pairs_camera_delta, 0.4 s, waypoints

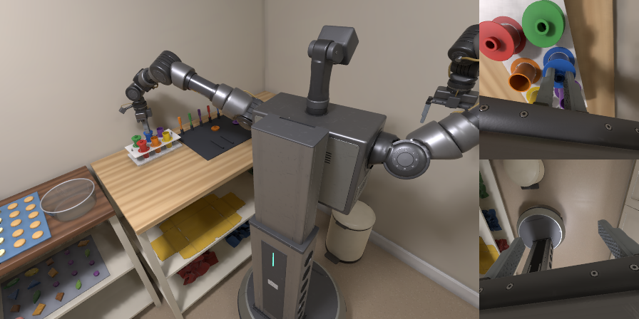R 717 -127 911, 7 81 59, 77 33 -54, 110. L -477 -153 1339, 6 81 59, -20 -57 80, 15. Base. Camera 754, -7 -81 -59

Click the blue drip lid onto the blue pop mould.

R: position x=+0 y=+0 z=+0 | L: position x=+0 y=+10 z=+7 grip=-6 | base forward=+0 left=+0 turn_left=+0.0
